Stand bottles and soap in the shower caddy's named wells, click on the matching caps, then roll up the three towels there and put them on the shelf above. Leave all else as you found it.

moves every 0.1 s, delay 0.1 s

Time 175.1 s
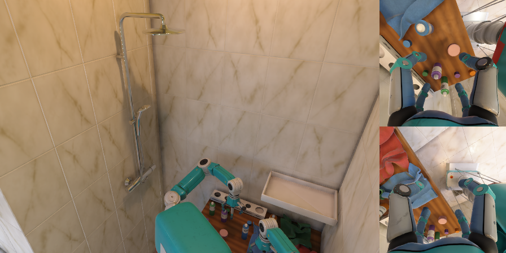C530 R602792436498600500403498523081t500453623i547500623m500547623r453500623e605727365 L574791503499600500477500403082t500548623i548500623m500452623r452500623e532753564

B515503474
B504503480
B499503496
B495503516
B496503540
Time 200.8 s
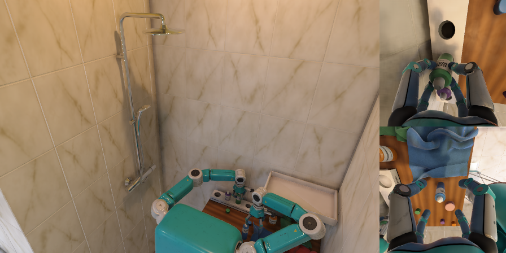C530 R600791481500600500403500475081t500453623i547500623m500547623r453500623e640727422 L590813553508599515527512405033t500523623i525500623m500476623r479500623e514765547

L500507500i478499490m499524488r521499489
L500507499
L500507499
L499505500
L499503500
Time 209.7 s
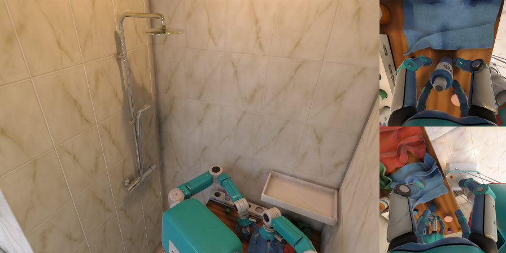C530 R605792447500600500401500514081t500453623i547500623m500547623r453500623e618727374 L589817490522597503527497404057t500535623i535500623m500465623r465500623e544762551

hold
hold
hold
Lt500495500i495500500m500505500r505500500
hold
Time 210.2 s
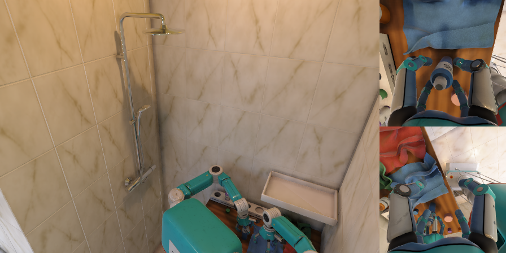C530 R605792447500600500401500514081t500453623i547500623m500547623r453500623e618727374 L589817490522597503527497404057t500535623i535500623m500465623r465500623e544762551

Li495500500m500505500
Lt500495500i495500500m500505500r505500500
Li495500500m500505500r505500500
Lt500496500i495500500m500505500
Lt500496500i495500500m500505500r505500500
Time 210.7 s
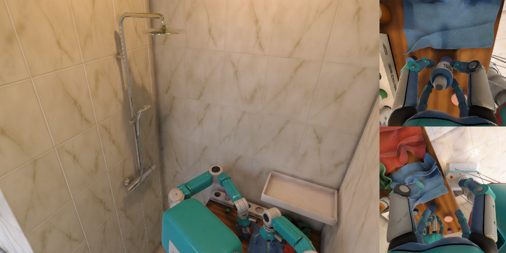C530 R605792447500600500401500514081t500453623i547500623m500547623r453500623e618727374 L589817490522597503527497404040t500527623i527500623m500473623r473500623e544762551

Lt500496500i495500500m500505500r505500500
Lt500495500i495500500m500505500r505500500
Lt500501500i499500500m500506500r505500500
Lt500499499i498500499m500502499r501500499
Lt500493497i489500496m500510496r510500496
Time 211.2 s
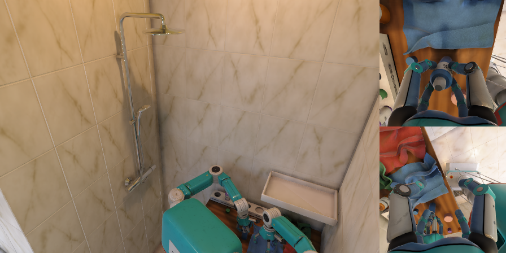C530 R605792447500600500401500514081t500453623i547500623m500547623r453500623e618727374 L588817490522597503527497404033t500525623i524500624m500478624r477500624e544762551

Lt500486494i480500491m500517491r518500491
Lt500483493i476500488m500523488r523500489
Lr523500489
hold
hold
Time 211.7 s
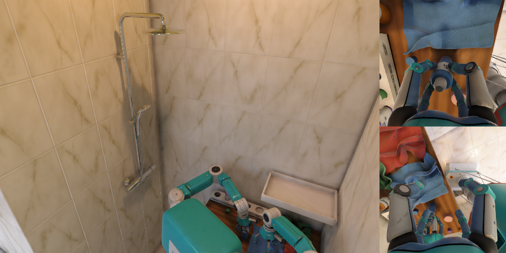C530 R605792447500600500401500514081t500453623i547500623m500547623r453500623e618727374 L589817490522597503527497404030t500522623i522500623m500479623r478500623e544762551

L498493499
L498486500
L498477503
L498472506
L500475514
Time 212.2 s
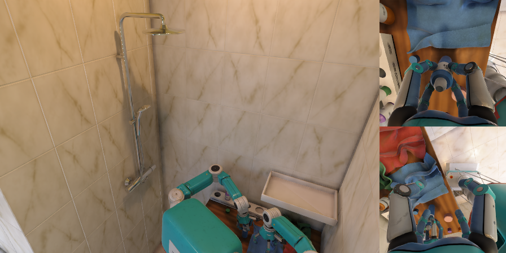C530 R605792447500600500401500514081t500453623i547500623m500547623r453500623e618727374 L588811491522597503527497404030t500522623i522500623m500479623r478500623e542758552

L503482522
L505490527
L505496529
L505498530
L506498530
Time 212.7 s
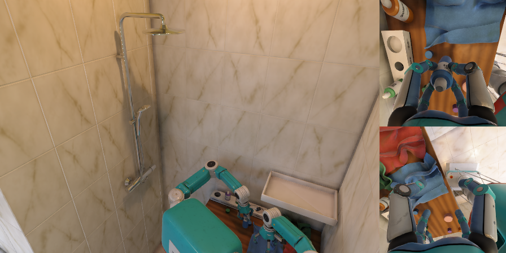C530 R605792447500600500401500514081t500453623i547500623m500547623r453500623e618727374 L591804504522597503527497404030t500522623i522500623m500479623r478500623e536757561

L506498530
L505498530
L506498530
L507498529
L507499529
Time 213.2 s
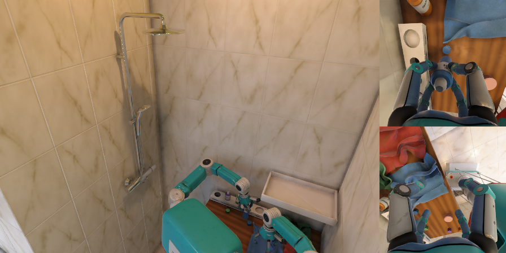C530 R605792447500600500401500514081t500453623i547500623m500547623r453500623e618727374 L596804522522598503527497404030t500522623i522500623m500479623r478500623e529759568

L508500529
L509500528
L510500528
L510500528
L510500527
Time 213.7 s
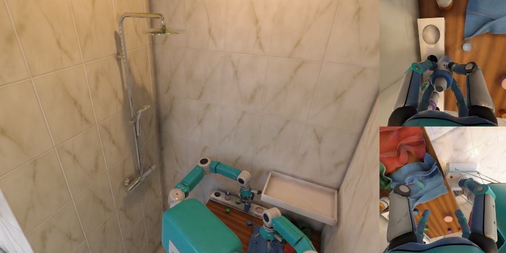C530 R605792447500600500401500514081t500453623i547500623m500547623r453500623e618727374 L602805537522598503527497404030t500522623i522500623m500479623r478500623e526761571

L508500521
L504500514i478501489m500521489r522501489
L501499506
Li478501489r522501489
Li478501489r522501489
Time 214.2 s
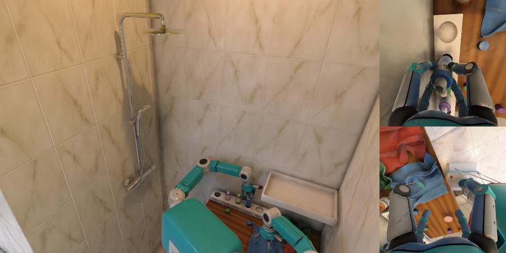C530 R605792447500600500401500514081t500453623i547500623m500547623r453500623e618727374 L605805545522598503527497404030t500522623i522500623m500479623r478500623e525762572

Li478501489r522501489
Li478501489r522501489
Li478501489r522501489
Li478501489r522501489
Li478502489r522501489
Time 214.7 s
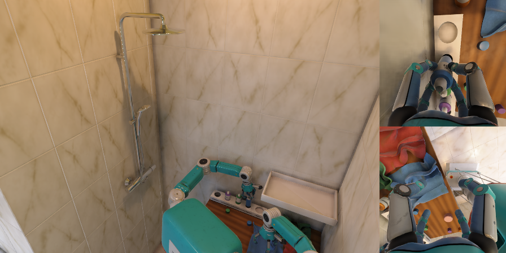C530 R605792447500600500401500514081t500453623i547500623m500547623r453500623e618727374 L605805545522598503527497404030t500522623i522500623m500479623r478500623e525762572

Li478502489r522502489
Li478502489r522502489
Li478502489r522502489
Li478502489r522502489
L498499498i478502489r522502489
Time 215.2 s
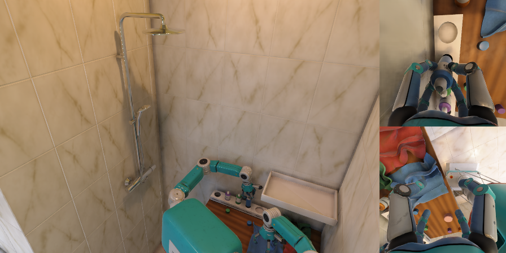C530 R605792447500600500401500514081t500453623i547500623m500547623r453500623e618727374 L605805545522598503527497404030t500522623i522500623m500479623r478500623e525762572

L498501497i478502489r522502489
L498503497i478502489r522502489
L498505498i478502489r522502489
L498507498i478502489r522502489
L498508499i478502489r522502489
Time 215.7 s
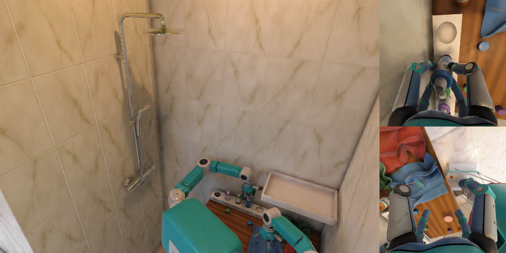C530 R605792447500600500401500514081t500453623i547500623m500547623r453500623e618727374 L605807544522598503527497404030t500522623i522500623m500479623r478500623e526763572

L499508499i478502489r522502489
L498507499i478502489r522502489
L498507499i478502489r522502489
L498508499i478502489r522502489
L498508499i478502489r522502489
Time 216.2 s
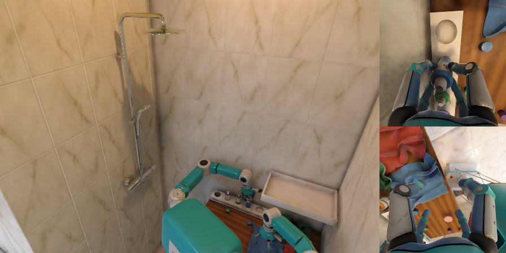C530 R605792447500600500401500514081t500453623i547500623m500547623r453500623e618727374 L606813544522598503527497404030t500522623i522500623m500479623r478500623e526766572

L498508499i478502489r522502489
L498506499i478502489r522502489
L498504499i478502489r522502489
L498502499i478502489r522502489
Li478502489r522502489
